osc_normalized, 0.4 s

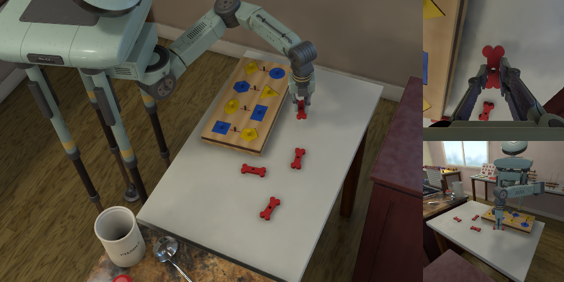R 731 37 68, 0 0 -100, 98 20 1, 20. Base. Camera 849 -1255 1501, -22 59 -78, 97 22 -10

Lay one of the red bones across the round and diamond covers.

[-0.225, 0.264, 0.115, -0.013, 0.001, 0.420, 0.83, 0.000, 0.000, 0.000]
